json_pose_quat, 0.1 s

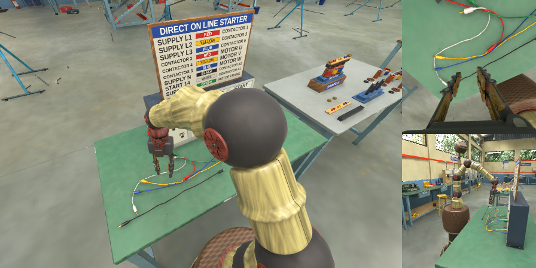R 487 127 142, -13 10 -99, -45 -89 -3, 42. Base. Head -25 46. Camera 49 158 803, 62 -30 -72, -43 -90 0
{"arm": {"position": [0.487, 0.127, 0.142], "rotation": [0.034, -0.970, 0.230, 0.075], "gripper": 0.042}, "base": [0.000, 0.000, 0.000], "head": [-0.443, 0.803]}

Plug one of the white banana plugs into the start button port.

{"arm": {"position": [0.469, 0.192, 0.129], "rotation": [0.016, -0.994, 0.071, 0.081]}}
